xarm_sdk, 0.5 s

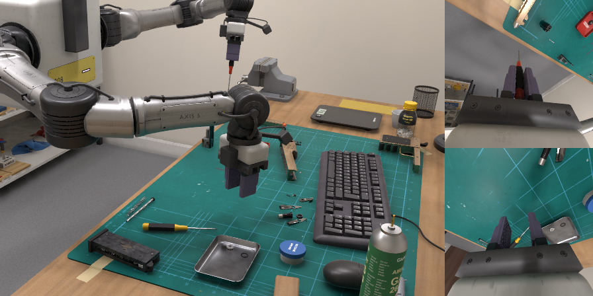R 650 -231 77, 0 0 -100, 86 -51 -1, 34. L 417 369 204, 0 -17 -99, 34 -93 16, 14. Base. Camera 919 -1139 554, -30 87 -38, 94 34 5
right.set_servo_cartesian([650.2, -231.1, 77.4, -179.7, 0.0, 59.4])
right.set_gripper_position(309)
left.set_servo_cartesian([416.9, 369.0, 204.2, 170.8, 3.2, 19.9])
left.set_gripper_position(129)
base.move(0.0, 0.0, 0.0)

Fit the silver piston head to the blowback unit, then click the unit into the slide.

right.set_servo_cartesian([671.7, -348.8, 78.4, -179.8, 0.0, 82.2])
left.set_servo_cartesian([416.8, 368.9, 204.0, 170.8, 3.2, 19.9])
left.set_gripper_position(0)
